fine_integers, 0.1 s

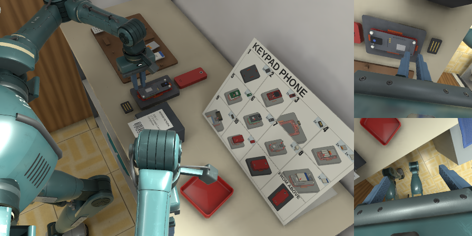R 374 -182 220, 0 0 -100, 0 -100 0, 110. L 382 293 73, 0 1 -100, -96 -29 0, 15. Base. Camera 348 -430 841, 13 58 -80, 98 -21 0
37449,-18226,22008,31414,2,9,11000,38150,29288,7310,-25187,18697,56,1538,0,0,0

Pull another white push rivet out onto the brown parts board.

37438,-18228,21963,31417,1,6,11000,38799,27105,6110,-25206,18716,7,1538,-2,1,1
